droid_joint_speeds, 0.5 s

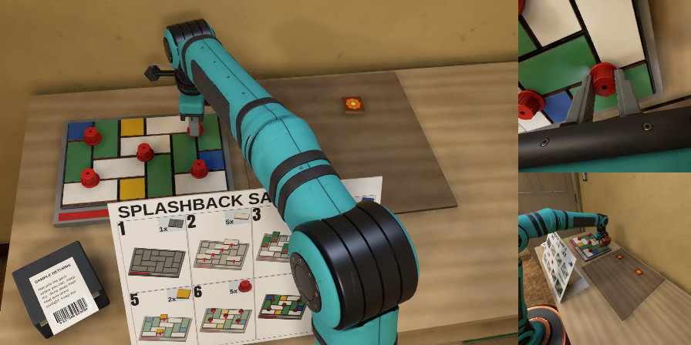R joints -6 19 87 0 74 114, 835 82 51, 0 0 -100, 95 -31 0, 25. Base. Camera 111 231 884, 54 -24 -81, -32 -95 6

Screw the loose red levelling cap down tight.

[0.00, 0.00, 0.00, 0.00, -0.01, 1.28, 0.86, 0.000, 0.000, 0.000]
